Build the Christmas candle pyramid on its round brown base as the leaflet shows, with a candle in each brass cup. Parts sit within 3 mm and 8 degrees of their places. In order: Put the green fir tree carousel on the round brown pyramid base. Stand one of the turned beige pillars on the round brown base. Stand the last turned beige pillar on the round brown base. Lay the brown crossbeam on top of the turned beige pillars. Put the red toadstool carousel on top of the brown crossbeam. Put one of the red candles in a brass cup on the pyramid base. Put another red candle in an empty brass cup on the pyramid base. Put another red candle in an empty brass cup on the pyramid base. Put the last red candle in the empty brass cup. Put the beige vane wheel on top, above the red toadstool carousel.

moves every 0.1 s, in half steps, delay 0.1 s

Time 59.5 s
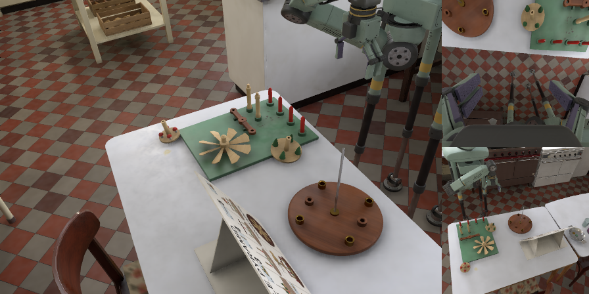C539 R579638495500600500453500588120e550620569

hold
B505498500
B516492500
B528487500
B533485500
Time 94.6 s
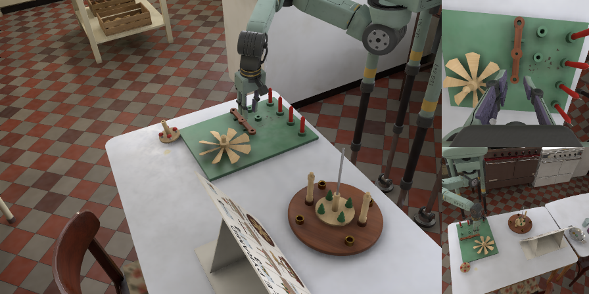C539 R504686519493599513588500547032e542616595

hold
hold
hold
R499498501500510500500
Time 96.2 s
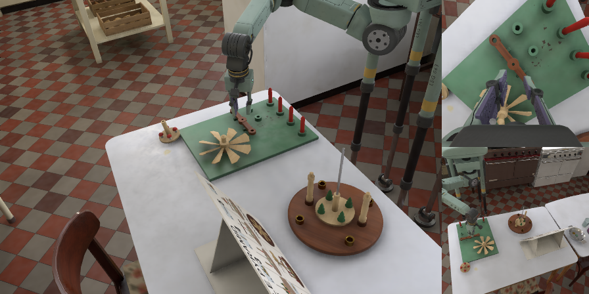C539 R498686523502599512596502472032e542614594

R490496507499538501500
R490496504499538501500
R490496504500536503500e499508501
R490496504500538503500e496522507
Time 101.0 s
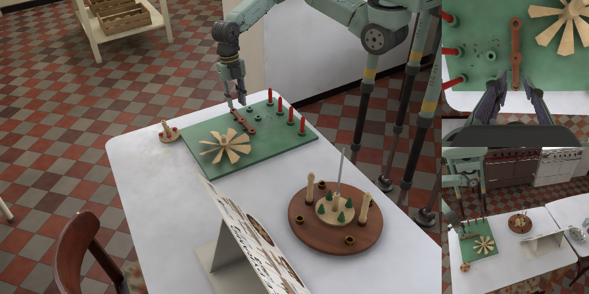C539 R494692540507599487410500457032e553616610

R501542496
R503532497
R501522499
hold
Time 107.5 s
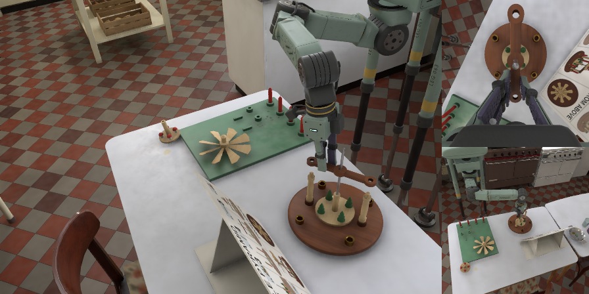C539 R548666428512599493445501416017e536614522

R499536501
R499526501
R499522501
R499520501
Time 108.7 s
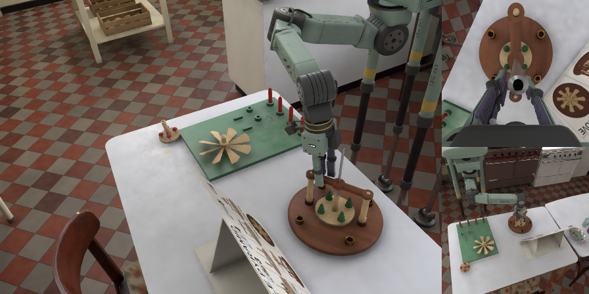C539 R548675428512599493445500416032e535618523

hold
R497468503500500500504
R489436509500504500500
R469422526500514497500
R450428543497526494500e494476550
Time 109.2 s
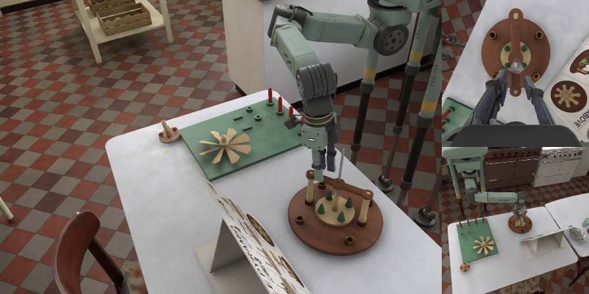C539 R545664430512599492442501419036e536613525

R432446559497532494500e488486567
R423462570497532494500
R422476572497530494500
R418484573497532494500
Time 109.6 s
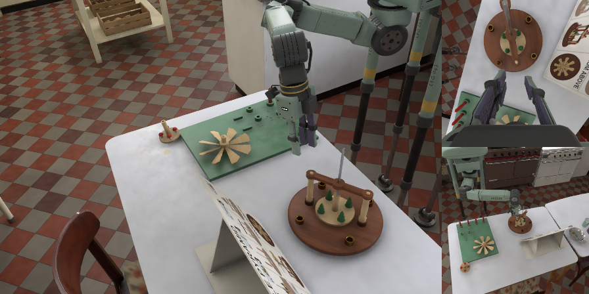C539 R529655444514598486424502435036e533610541

R418490573499532496500
R416494575499532496500
R418498576496532496500
R416500575496532496500
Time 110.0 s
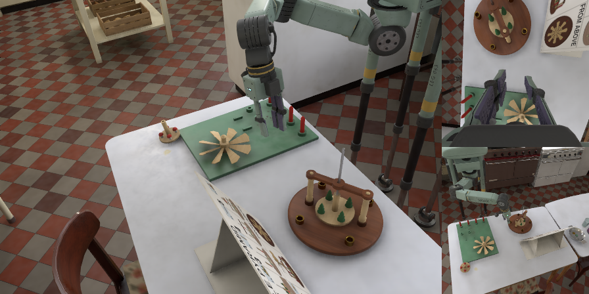C539 R514653458513597482413503452036e532610556

R416504575497532497500
R418506573497532497500
R419508572494532497500
R419510572494532497500
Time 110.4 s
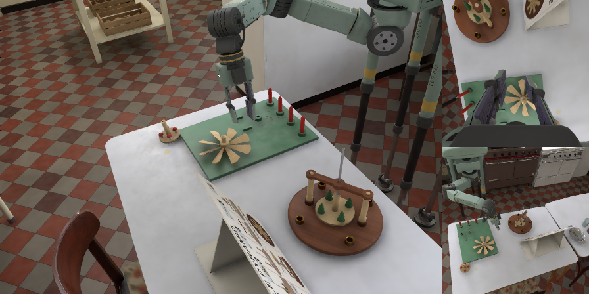C539 R493654475511596474403505477036e533612567

R418512573496532499500e501518537
R418514573496530499500
R418518573496532499500
R418520573494532500500
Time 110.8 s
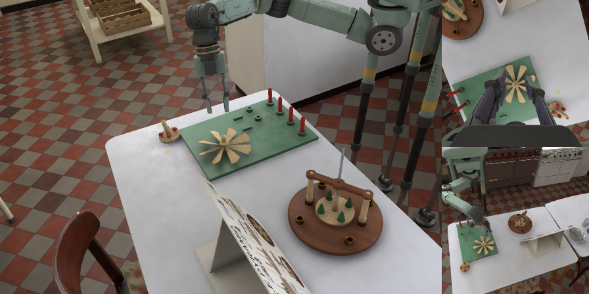C539 R475657491506595469400506500036e533616574

R418520570494532500500
R416524572494532500500
R415528571496532501500
R416532569496532501500
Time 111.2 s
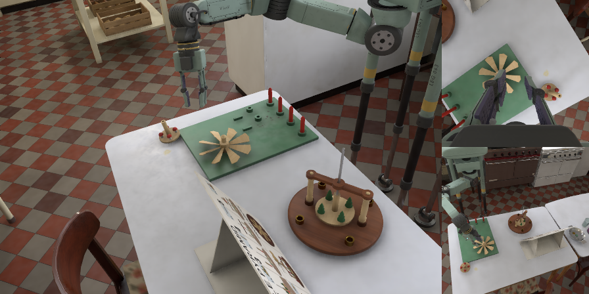C539 R457662506498593465403507523036e533620577

R420536565494532503500
R422542563494532503500
R422552558494532503500
R430558546496530501500
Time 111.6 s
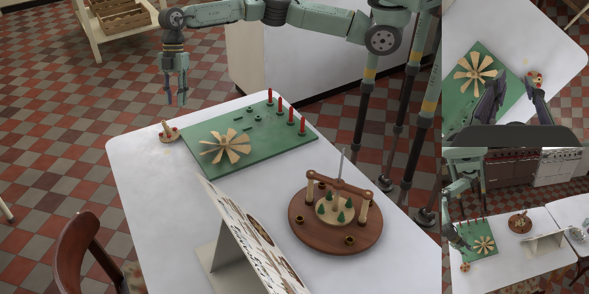C539 R442670519490592462410508542036e531627575

R449560529497526503500
R469552512497520503500
R486530500
R496510499
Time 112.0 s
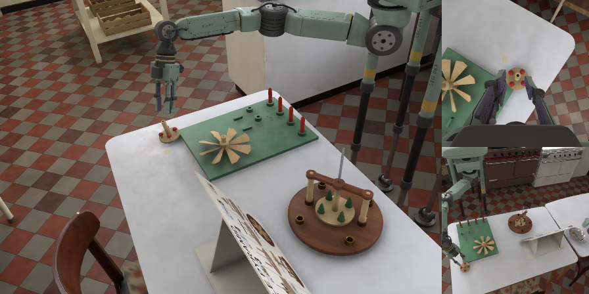C539 R433682524483591462418509557036e529633573

hold
hold
R497522494501502499500
R494546489
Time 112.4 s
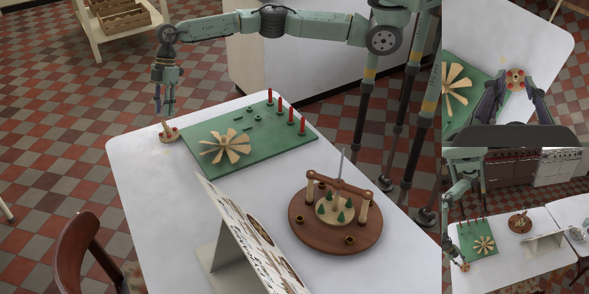C539 R432682524483591462418508557036e529633572

R496556487501500499500
R497552492
R500536494
R500524497
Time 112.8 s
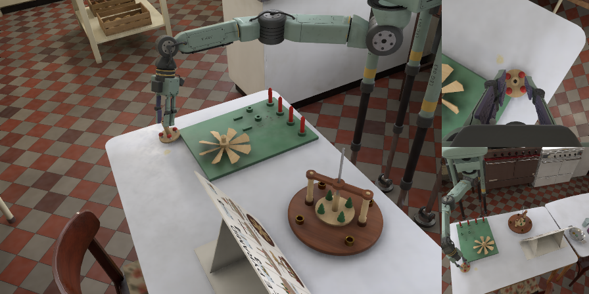C539 R431694521484591463418509557036e528639570

R499512499
hold
hold
R501500501500500500471
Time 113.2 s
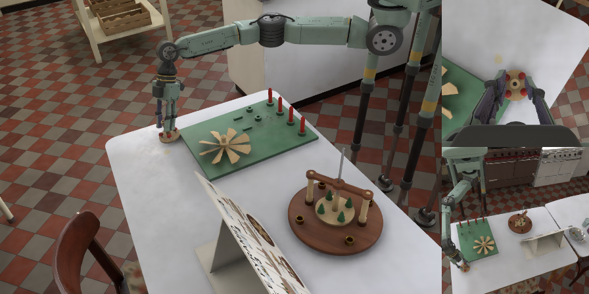C539 R431696521484591463418509557036e528639570

hold
R500500500
hold
hold
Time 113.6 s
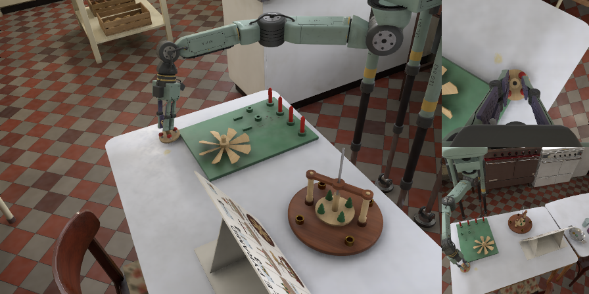C539 R431696521484591463418509557016e528639570

hold
hold
hold
hold
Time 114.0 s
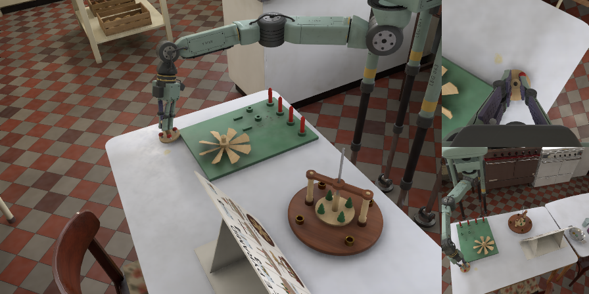C539 R431696521484591463418509557015e528639570

hold
R503470497500496500500
R508442494500492500500
R524422481500486503500
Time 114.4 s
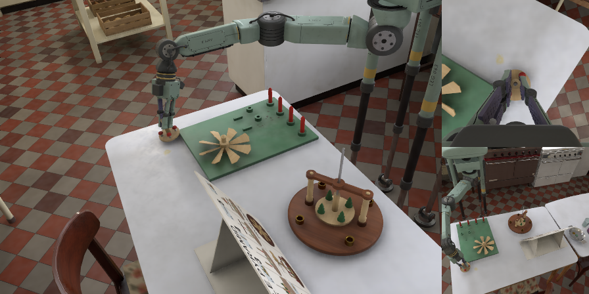C539 R432689521485591462417509555015e528636570

R541424467499480501500
R555424455499476501500
R562432451499474501500
R560442452499476501500
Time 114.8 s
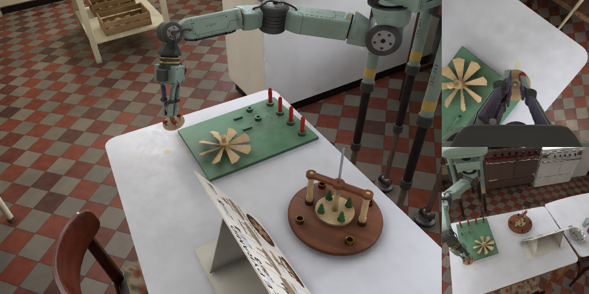C539 R444672511489591459408506539015e531628576

R555452455497480500500
R532472473497488500500
R513492490
hold
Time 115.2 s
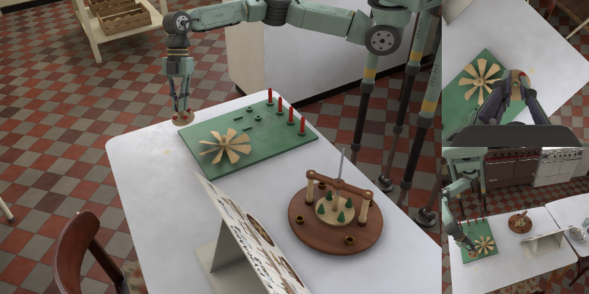C539 R450667506492590458405506532015e532625578

hold
R520484483500492500500
R543466464500484500500
R563454450499478501500
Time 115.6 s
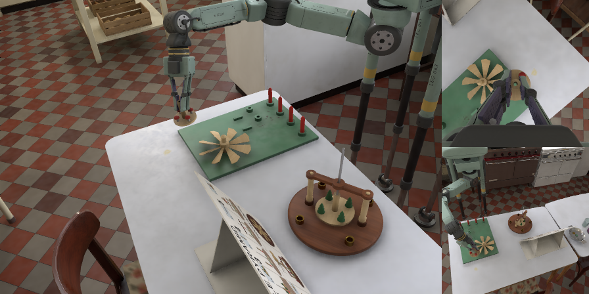C539 R455664502494590457404506526015e532623578

R573450442499476501500
R578450437499474501500
R578450434496472501500e501484493
R581452434496472501500e500488489
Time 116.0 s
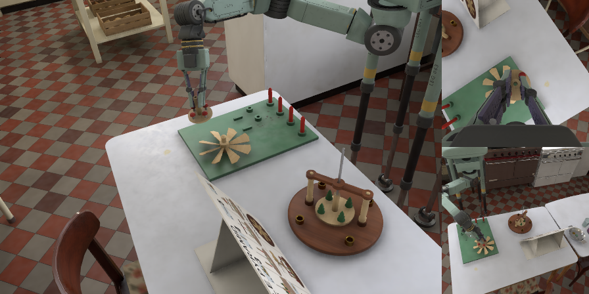C539 R473652488502589455400505505015e534618579

R581452434497472500500
R581454434497474500500
R581458434497474500500
R580460435497474500500
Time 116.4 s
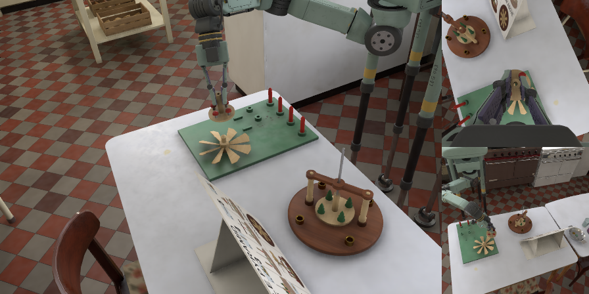C539 R489644476509589455401504488015e534614574

R580460435497474500500
R581462434497474500500
R582462432496472501500
R582466432496472501500
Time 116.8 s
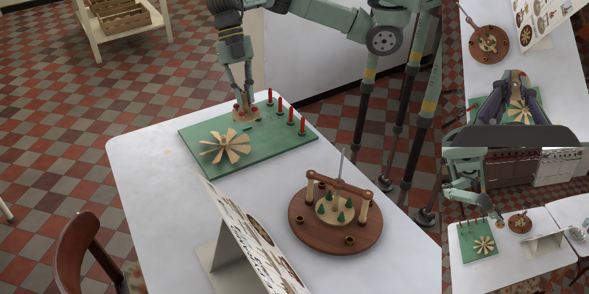C539 R509634460518588456406502466015e534610566

R585468432497474500500
R584468431497474500500
R585470429496474499500e498494439
R585476432496474499500e498498436
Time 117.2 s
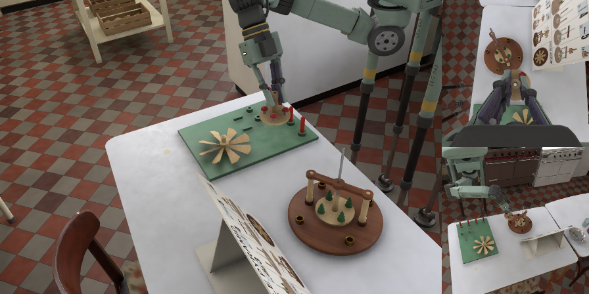C539 R525628447525587458413501451015e533607554

R587478431497474500500e503496436
R587482431496474501500
R587488428496474499500
R584502431496474499500
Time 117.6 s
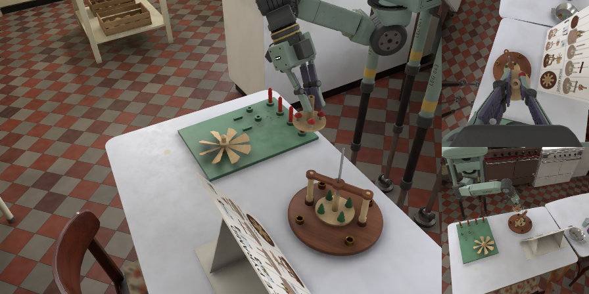C539 R543625433533586461424500435015e535606539

R580516435496474499500
R555532455497480500500
R532538475497486500500
R511528491
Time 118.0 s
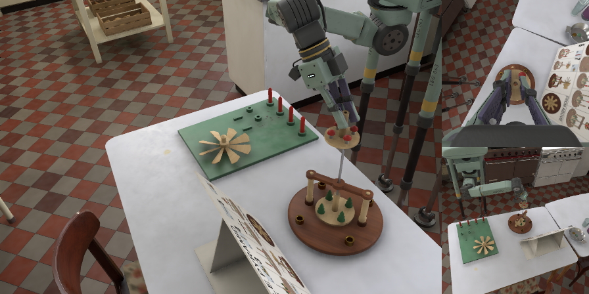C539 R556631423539585466435499424015e536609529

R501508499499498499500
hold
hold
R500510500
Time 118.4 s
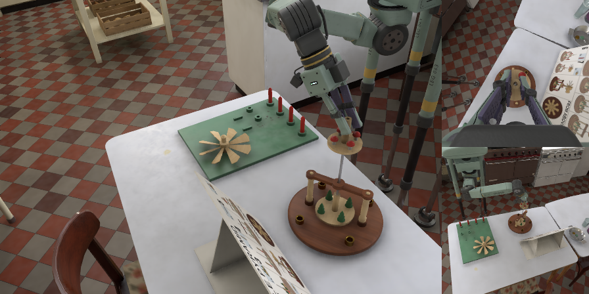C539 R557632422540585465436499423015e536610528

R501518501501500501500
R500522500
R500524500
R500538500
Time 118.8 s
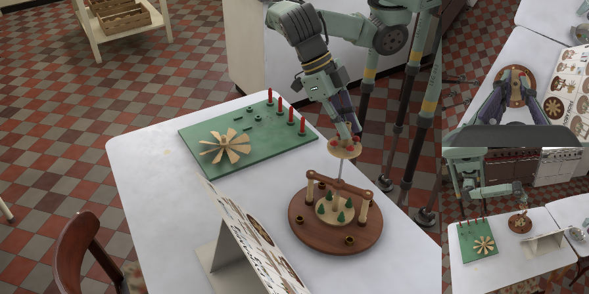C539 R557636422539585466436499423015e535612529

R500554500
R499572501
R499582501e483546512
R501580501
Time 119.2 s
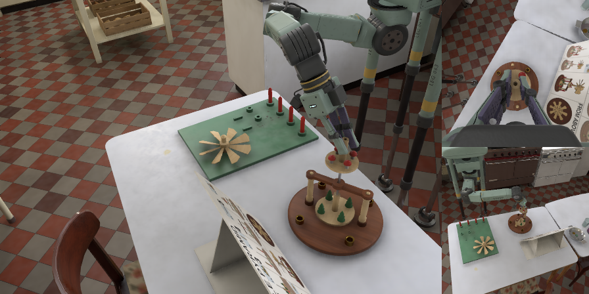C539 R556653422539585466436499423015e532619531

R501572501
R501552501
R501534501
R501516501
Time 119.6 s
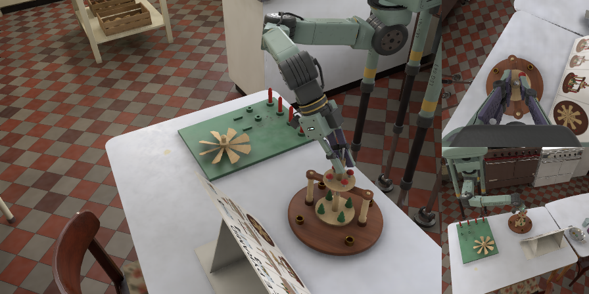C539 R556663422540585466436499423015e530625532

hold
hold
R501502501499500501521
hold
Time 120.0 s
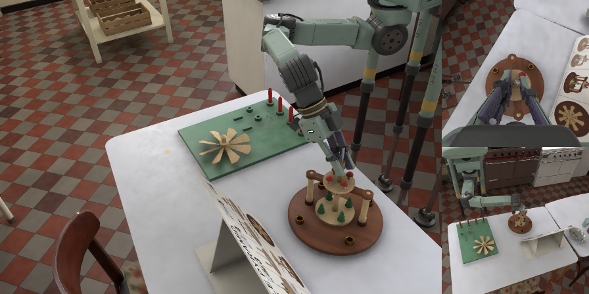C539 R557663422539585465436498423017e530625533

hold
hold
hold
hold
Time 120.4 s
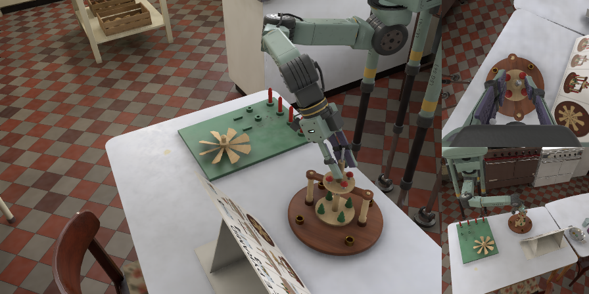C539 R557663423539585465436498423036e530625533

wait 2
R489478509
R479454519
R471434527
R469430534
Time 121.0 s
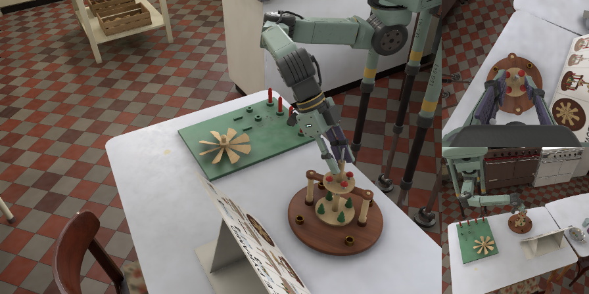C539 R554656425539585465436498423036e530621536

R465432550504500504500
R470440568509500508500
R480464587511500511500
R487490602513500513500e504478576
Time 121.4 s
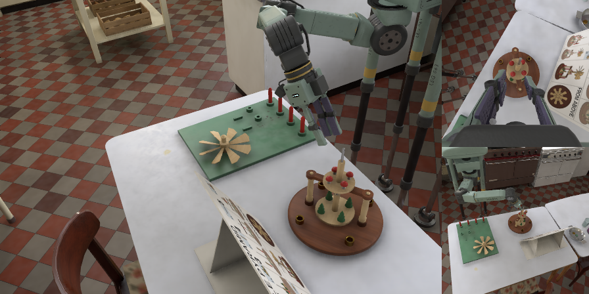C539 R547643437535588468436498423036e531613546

R494510606513500513500e504490582
R497520609513498513500
R502528607513498513500
R504534605513500513500
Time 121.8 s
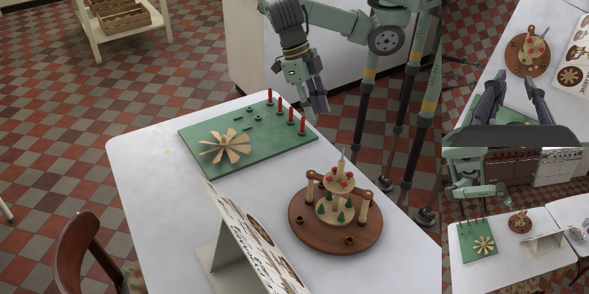C539 R545645460526593475436498423036e533611564

R504538605514500514500
R506542603516500513500
R506546600514500511500e524508576
R507552599514500511500e525514577
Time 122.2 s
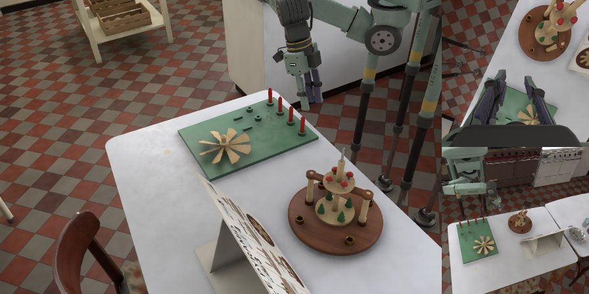C539 R546653482516597484436498423036e538611582

R507558596513498513500
R507562590513498513500
R507570585514500514500
R505572572513500513500
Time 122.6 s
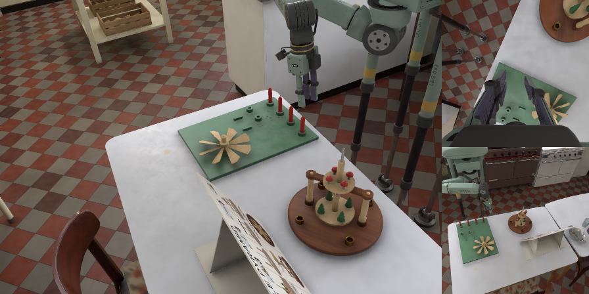C539 R547666502507599493436499423036e544614598

R505566549510500510500
R503554528509500506500e503512511
R500530511506500503500e496508499
R500510503
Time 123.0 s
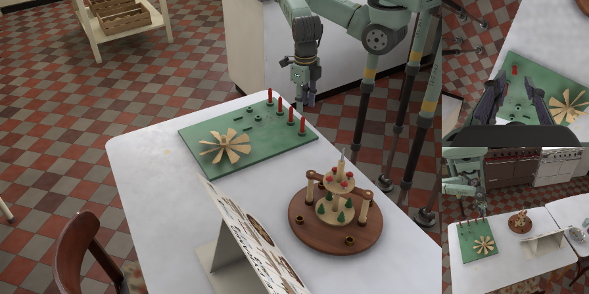C539 R548679511501600500436500423036e546616602

hold
hold
R500524500
R499546499
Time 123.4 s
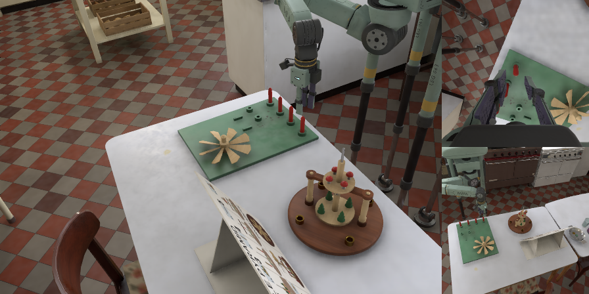C539 R548681511500600500436500423036e546617602

R501556499
R501550499
R500538500
R500524500
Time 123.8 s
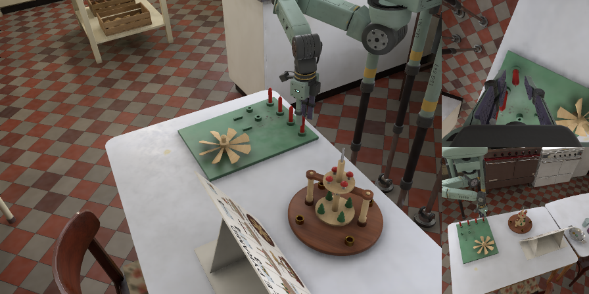C539 R548692511501600500436500423036e544621601

R500512500
hold
hold
R499498501501500501464
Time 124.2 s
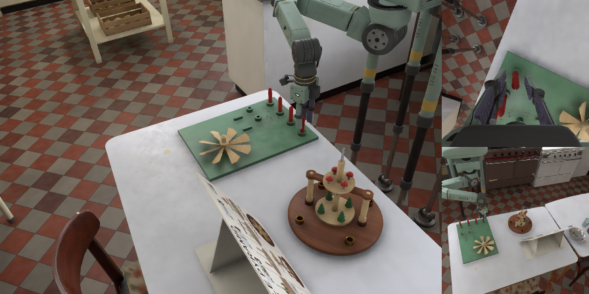C539 R548693511500600500436500423036e543621601

hold
R500500500
hold
hold
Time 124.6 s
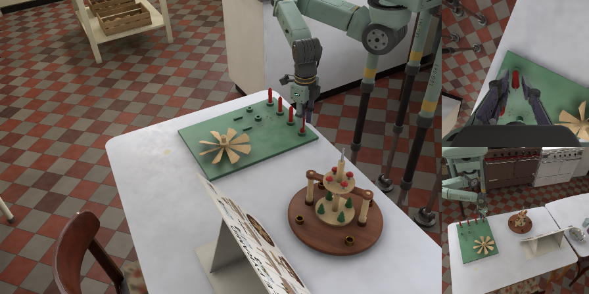C539 R548693511500600501436500423013e543621600

hold
hold
hold
hold
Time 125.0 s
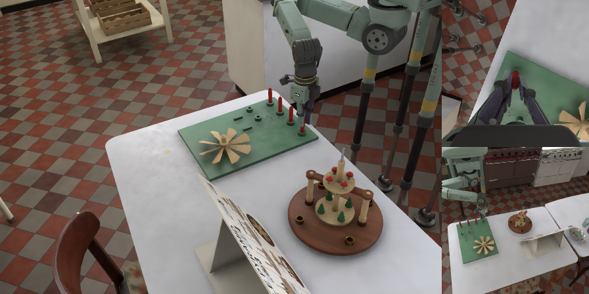C539 R548693511500600501436500423012e543621600

hold
R500468500
R503434497
R510410484e504464487
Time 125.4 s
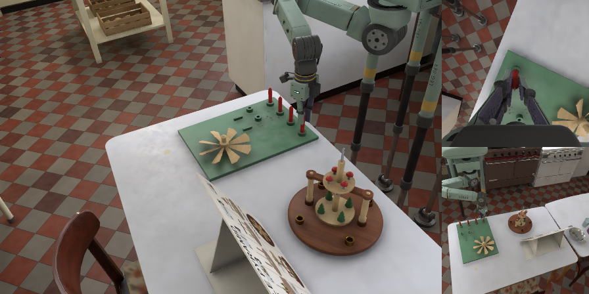C539 R548684511500600500436500423012e545618601

R519404469
R530408449
R537418436e481452431
R539430429e465484418
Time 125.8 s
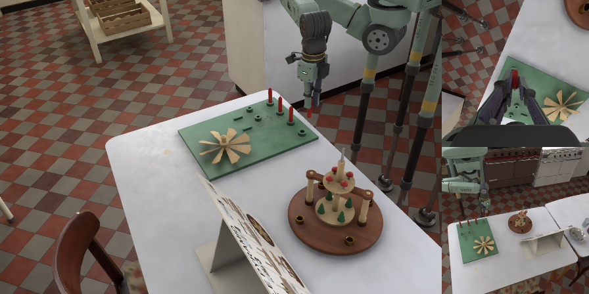C539 R554667501499600501436500423012e543608590

R534446436e466496426
R521470459
hold
R501500499
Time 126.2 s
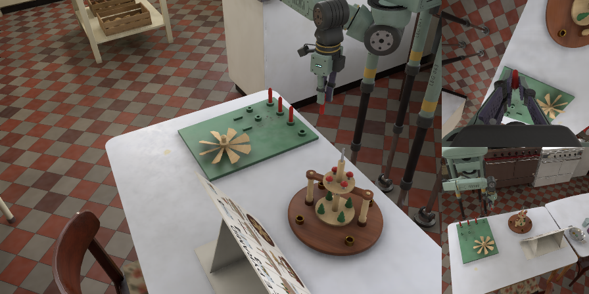C539 R559659492500600501436500423012e538606579

hold
R501498496
R511484474
R521470450
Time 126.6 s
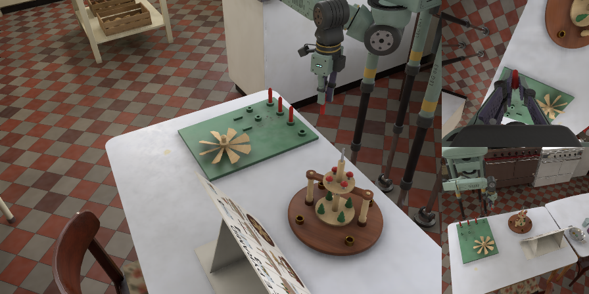C539 R560658490500600500436500423012e538605577

R529462427e485484415
R530458415e479500398
R527460406e491490394
R524464401e506476394
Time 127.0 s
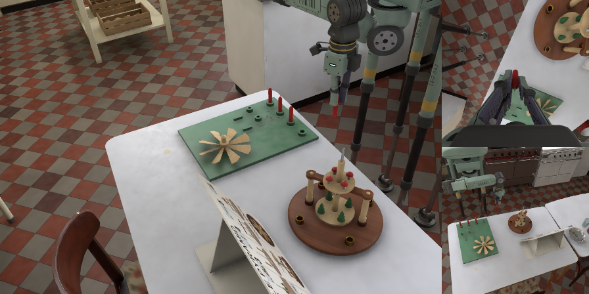C539 R566649473500600501436501423012e536602557

R521468398e513476398
R515472395
R507478395
R503482391
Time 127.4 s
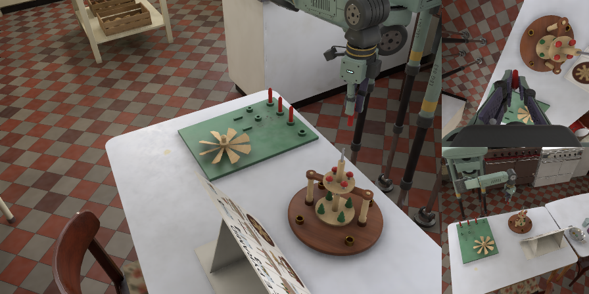C539 R569643451500600502436502423012e540598534

R497490391
R491498394
R486506394
R479514393
